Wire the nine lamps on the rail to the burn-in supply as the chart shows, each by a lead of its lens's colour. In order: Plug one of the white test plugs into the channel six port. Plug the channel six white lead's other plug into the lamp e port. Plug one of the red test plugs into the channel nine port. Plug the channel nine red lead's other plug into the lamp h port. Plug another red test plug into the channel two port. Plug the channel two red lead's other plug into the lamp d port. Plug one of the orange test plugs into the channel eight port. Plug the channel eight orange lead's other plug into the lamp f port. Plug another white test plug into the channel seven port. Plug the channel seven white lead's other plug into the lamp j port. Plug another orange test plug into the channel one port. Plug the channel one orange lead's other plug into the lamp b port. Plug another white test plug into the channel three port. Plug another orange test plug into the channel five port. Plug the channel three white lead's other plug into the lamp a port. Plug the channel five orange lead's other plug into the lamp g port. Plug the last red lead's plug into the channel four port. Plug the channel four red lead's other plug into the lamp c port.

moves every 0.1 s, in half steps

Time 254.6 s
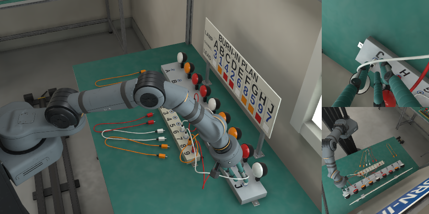C543 R567768438542590505410543490029e490668438

R462410493519520504500
R462416493533532508500
R464424492545544512500
R462430488551550513500
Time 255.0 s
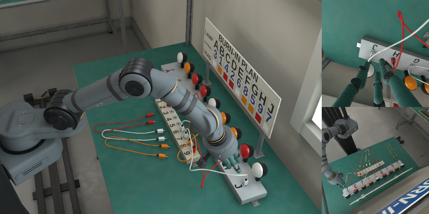C543 R559750436541590517410536525030e482652433

R461434491550548512500
R463442490540538508500
R469456491528526506500
R482476494515512505500e484488493
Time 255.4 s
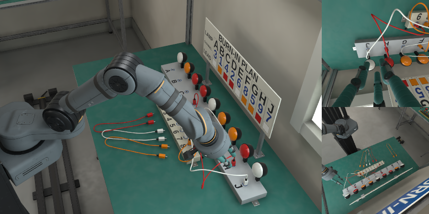C543 R551739434542586529419522554030e474643426

R494494499507504503500
hold
hold
R499498498
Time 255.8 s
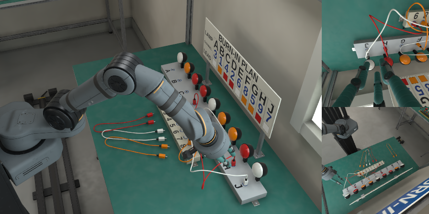C543 R551739434542586530419520555029e473643427

hold
hold
B501502500
B504508500
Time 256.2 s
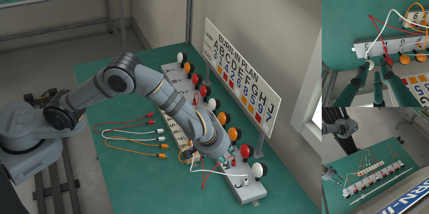C543 R551739435542586530419520555030e473643427

B508518500
B512529501
B517537501
B521544501
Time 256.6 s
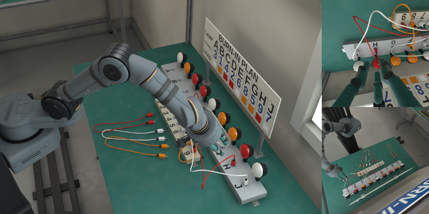C543 R546739449542586530419520555030e469643438

B523551502
B525556502
B527559502
B528560501
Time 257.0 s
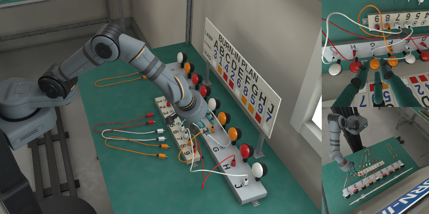C543 R537739476542586530418520554030e460643464

B528561502
B527559502
B527557502
B525553501
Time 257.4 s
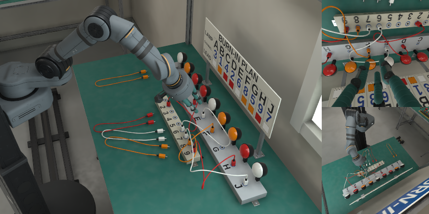C543 R527739503541586530418520554029e451643491

B522547501
B518539501
B515532501
B511523501
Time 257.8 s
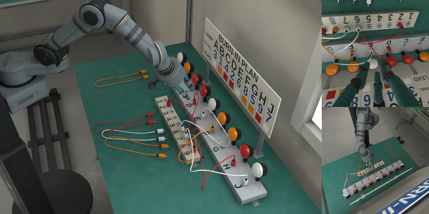C543 R521739521541586530418520554030e444643510

B506513500
hold
R501502494
hold
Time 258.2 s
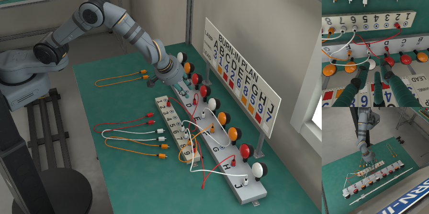C543 R520739522541586530418520554030e443643513

hold
hold
R482508521503504501500
R463516542507512503500
